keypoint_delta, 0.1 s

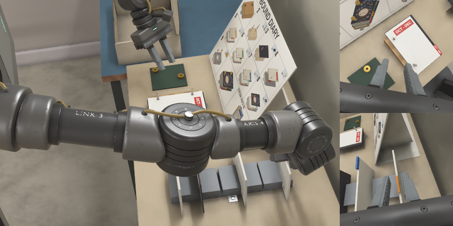R 186 953 865, -8 68 73, 99 0 11, 25. L -100 973 1232, 34 88 -32, -69 0 -73, 32. Base. Camera 1100, -6 69 72, 100 9 0

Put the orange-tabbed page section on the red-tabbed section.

R500505500500500500500500499 L500500500 B500500500
